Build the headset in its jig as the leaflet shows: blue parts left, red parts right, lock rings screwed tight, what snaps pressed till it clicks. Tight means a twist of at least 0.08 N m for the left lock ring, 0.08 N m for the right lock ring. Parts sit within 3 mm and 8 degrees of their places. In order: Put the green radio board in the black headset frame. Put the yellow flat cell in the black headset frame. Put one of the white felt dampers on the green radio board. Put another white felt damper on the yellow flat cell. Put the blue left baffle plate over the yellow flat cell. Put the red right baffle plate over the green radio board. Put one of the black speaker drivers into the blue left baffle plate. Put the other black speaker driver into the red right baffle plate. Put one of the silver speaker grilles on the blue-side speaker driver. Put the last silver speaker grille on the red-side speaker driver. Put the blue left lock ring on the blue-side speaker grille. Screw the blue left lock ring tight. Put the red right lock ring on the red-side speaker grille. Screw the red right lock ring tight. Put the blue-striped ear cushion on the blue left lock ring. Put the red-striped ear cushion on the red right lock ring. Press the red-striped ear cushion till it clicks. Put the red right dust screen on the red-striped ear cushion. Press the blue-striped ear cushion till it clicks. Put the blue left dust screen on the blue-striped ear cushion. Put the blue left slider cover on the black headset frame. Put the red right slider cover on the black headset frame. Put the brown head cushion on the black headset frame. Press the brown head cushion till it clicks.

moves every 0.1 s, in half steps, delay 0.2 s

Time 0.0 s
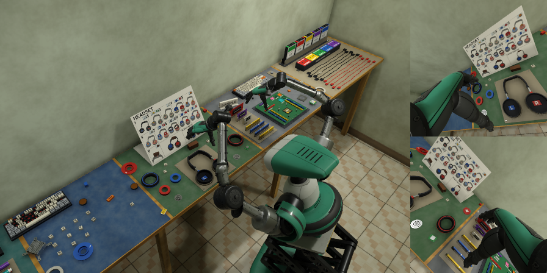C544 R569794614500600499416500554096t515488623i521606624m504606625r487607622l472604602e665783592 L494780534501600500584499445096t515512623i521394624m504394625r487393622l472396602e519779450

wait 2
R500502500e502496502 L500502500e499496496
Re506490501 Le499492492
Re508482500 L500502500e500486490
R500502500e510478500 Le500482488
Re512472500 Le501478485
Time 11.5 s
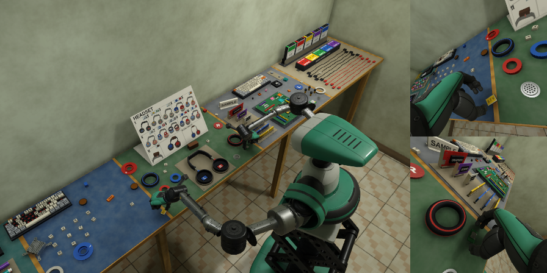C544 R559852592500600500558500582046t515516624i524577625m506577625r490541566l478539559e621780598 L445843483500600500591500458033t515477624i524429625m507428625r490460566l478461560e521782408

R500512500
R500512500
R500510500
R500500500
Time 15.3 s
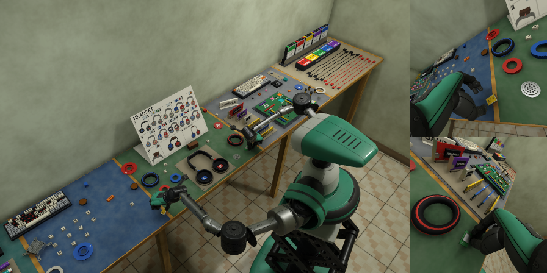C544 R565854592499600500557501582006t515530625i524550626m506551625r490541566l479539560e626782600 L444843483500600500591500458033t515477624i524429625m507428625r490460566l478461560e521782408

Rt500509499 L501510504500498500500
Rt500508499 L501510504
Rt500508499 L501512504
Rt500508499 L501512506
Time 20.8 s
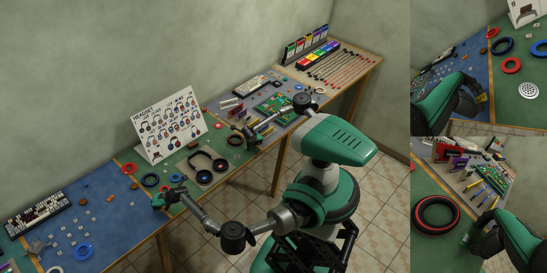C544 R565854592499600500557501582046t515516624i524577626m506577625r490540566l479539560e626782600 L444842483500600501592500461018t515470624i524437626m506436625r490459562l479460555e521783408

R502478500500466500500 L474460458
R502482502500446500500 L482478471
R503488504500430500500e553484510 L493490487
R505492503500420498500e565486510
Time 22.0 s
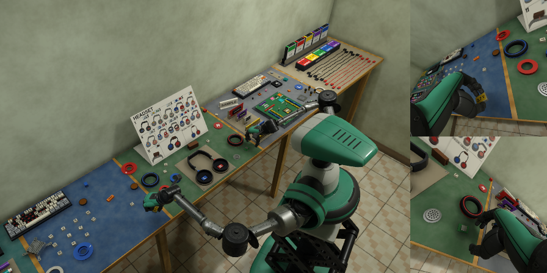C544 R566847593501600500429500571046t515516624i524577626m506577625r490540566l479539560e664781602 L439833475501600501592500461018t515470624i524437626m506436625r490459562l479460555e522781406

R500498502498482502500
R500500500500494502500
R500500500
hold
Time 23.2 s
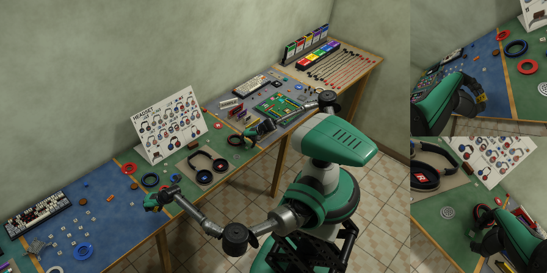C544 R558852591501600500416501554034t515523624i524571626m506572625r490540565l479539559e659780603 L439833474501600501592500461018t515470624i524437626m506436625r490459562l479460555e522781406

R502520500i500501500
hold
hold
hold
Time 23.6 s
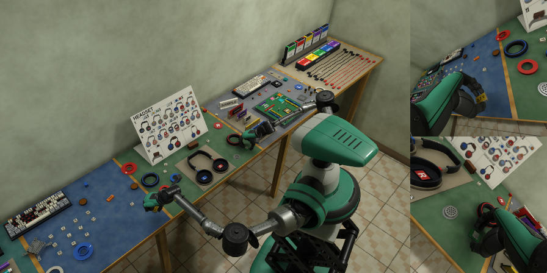C544 R558854591500600500416500554034t515522624i524571625m506571625r490540566l478539560e657781603 L439833474501600501592500461018t515470624i524437626m506436625r490459562l479460555e522781406

R500504502t500505500i500495500m500495500
R500502502
Ri500495500m500495500
Rt500505500i500494500m500495500
Rt500506500i500495500m500495500
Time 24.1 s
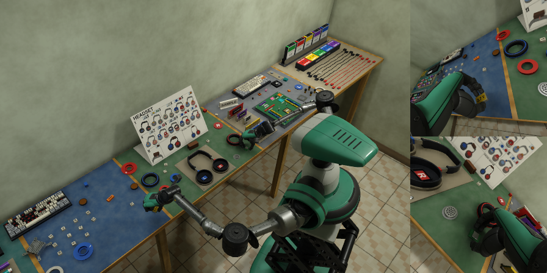C544 R558854591500600500416501554028t515524625i524567625m506566625r490540566l478539560e657781603 L439833474501600501592500461018t515470624i524437626m506436625r490459562l479460555e522781406

Ri500494500m500495500
Rt500507500i500494500m500495500
Rt500508499i500494500m500495500
Rt501509499i500494500m500495500 Lt502495499i500503499r500500499
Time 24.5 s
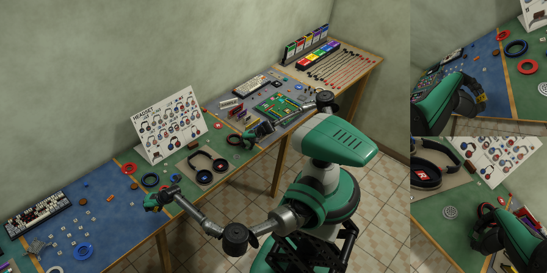C544 R558854591501600500416501554020t514525625i524560626m506560625r490540566l478539560e657781603 L439833474501600501592500461018t515470624i524437626m506436625r490459562l479460555e522781406

Rt501510499i500494500m500495500
Rt501504499i500499499m500497500
Rt501508498i499497499m500498499r500500499l501500499
R500502502t501509498r500500497l501500497
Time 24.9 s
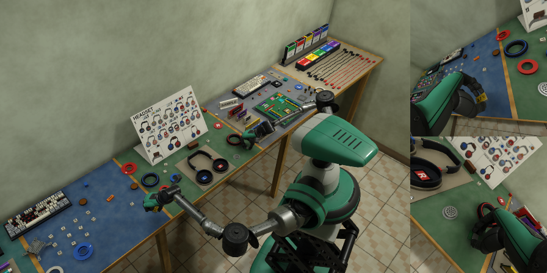C544 R558854591500600500416501554013t515527626i524555626m506556626r490540566l478539560e657781603 L439833474501600501592500461018t516470624i524437626m506437625r490459561l479460555e522781406

R500498502m500499499
R500486502r500500497l500500497
R500470500i499497498r500501498l500501498
R497448494
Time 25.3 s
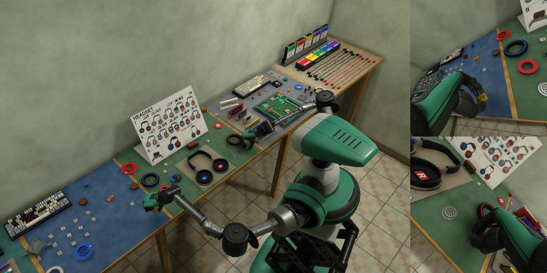C544 R558853591501600500416501554012t515529625i524556626m507557625r490540563l479539557e658781603 L438833475501600501592500461018t516470624i524437626m506437625r490459561l479460555e522781406

R487436486500502500500 Lt500495499
R466442472500506500500r500501499l500500499e460470502
R445458456500512500500e425464502
R424476441500516500500e391466494 Le500494500
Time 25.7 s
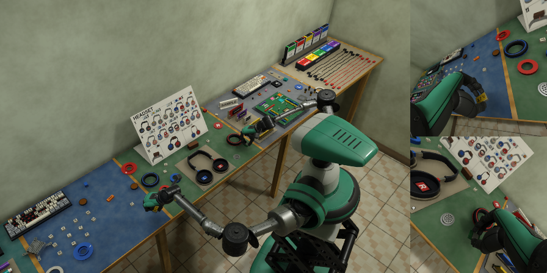C544 R555842589500600500417500555012t515529625i524556625m507557626r490541562l479540556e655777603 L439833474501600501592500461019t515470624i524437626m506437625r490459561l479460555e522781406

R412490433500518500500e373474485
R407494428500518502500e369482474
R411500427500518502500e373490463
R416504431500518500500t500506498m500497498r500500499e381492453
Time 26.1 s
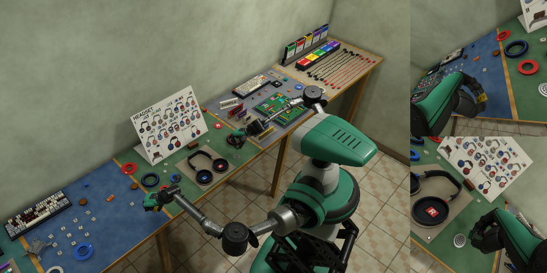C544 R538839576500600500424500565012t515529625i524557625m507557626r490542561l478540555e631772600 L438833475501600501592500461019t515471624i524437626m506437625r490459561l479460555e522781406

R421506438500516500500
R440508450500512502500
R461508467500508502500
R481504485
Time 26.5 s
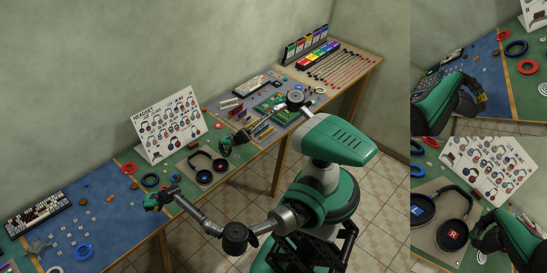C544 R522840563501600500432501573012t514529625i524556625m507557625r490542560l478540555e609771591 L438833474501600501592500461019t515471624i524437626m506437625r490459561l479460555e522780406

hold
hold
hold
R499506492
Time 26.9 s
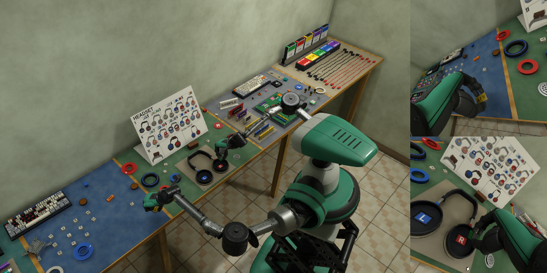C544 R519841561500600500433500574012t514529625i524556625m507557625r490542560l478540555e606772589 L439833475501600501592500461019t515471624i524437626m506437625r490459561l479460555e522780406

R495514487502500500500
R494524481504500499500
R492530481
R495532487
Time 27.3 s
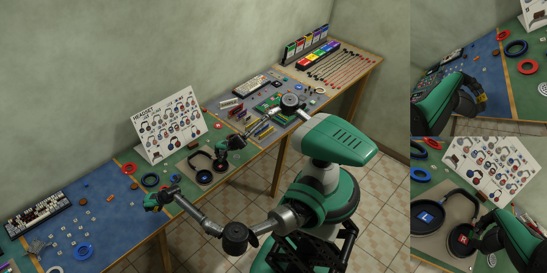C544 R519844558500600501433499574012t514529625i524556625m507557625r490542560l478540555e604773588 L439833474501600501592500461019t515471624i524437626m506437625r490459561l479460555e522780406

R499530494e491508494
R500522500
R500518500
hold
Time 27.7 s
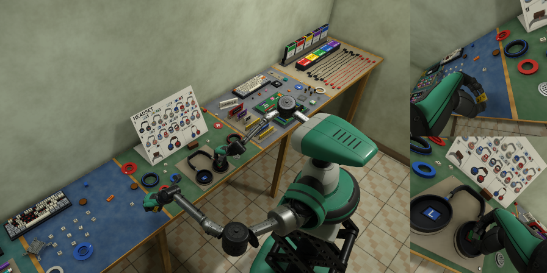C544 R518850557500600501433499574012t514529625i524556625m507557625r490542560l478540555e601776586 L438833475501600501592500461019t515471624i524437626m506437625r490459561l479460555e522780406

Lt499495499
hold
hold
Rt500503500i500498500m500498500
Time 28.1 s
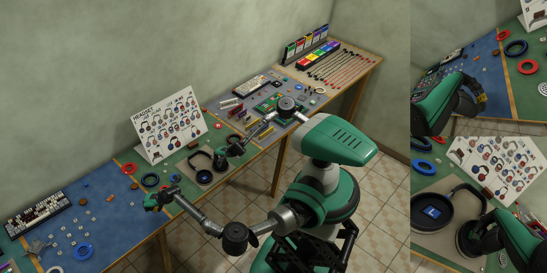C544 R518851557500600501433499574012t514529625i524556625m507557625r490542560l478540555e601776586 L438833474501600501592500461019t514471624i524437626m506437625r490459561l479460555e522780406

Rt501500500i500499500m500499500
R500498500t500499500i500501500m500501500
Rt500499500i500502500m500502500
Rt500498500i500503500m500503500
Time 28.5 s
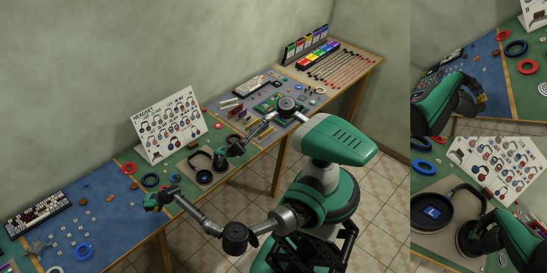C544 R518851557500600501433499574014t515528625i524557626m507557625r490542560l478540555e601776586 L438833475501600501592500461019t514471624i524437626m506437625r490459561l479460555e522780406

R502498500t500497500i500503500m500503500 Lt501494499
R502496500t500496500i500509500m500508500r500500502l500500502
R502492500t500499500
R503478504t501501500l500500503
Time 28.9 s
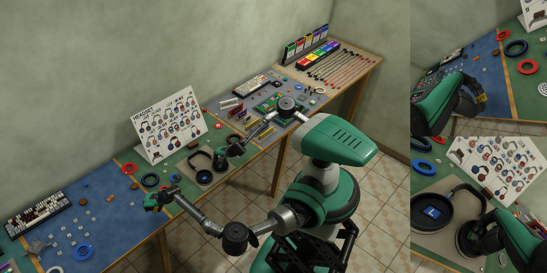C544 R518851557500600501433499574022t514525625i524561626m507562625r490542561l478540555e601776586 L438833475501600501592500461018t514470625i524437626m506437625r490459561l479460555e522780406

R507466505m499502500r500500502
R512464508
R512470512r500500502l501500501
R508482509
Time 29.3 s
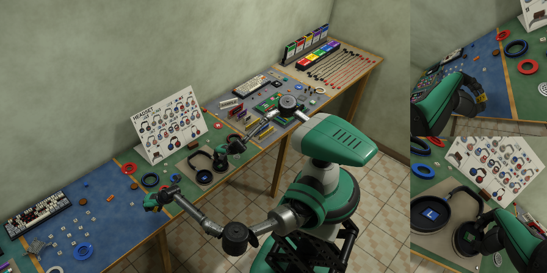C544 R519845558500600501433499574026t515526625i524567626m506567625r490541563l478540558e603774587 L438833474501600501592500461018t514470625i524437626m506437625r490459561l479460555e522780406

Rr500499501l500500501
Rr500499501
hold
R502500502r500499501
R514496510
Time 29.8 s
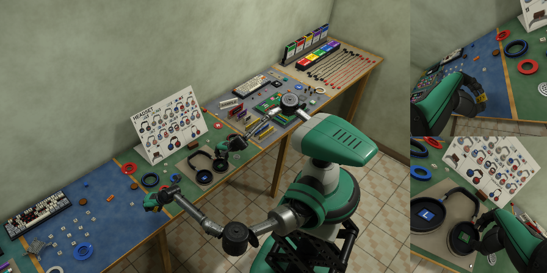C544 R520843559500600501433499574026t515526625i524567626m506567625r490541565l478540559e605773588 L438833474501600501592500461018t514470625i524437626m506437625r490459561l479460555e522780406

R526490521
R547480542e553484531 Lt502494499
R564474559e577480540
R578470569e596486545
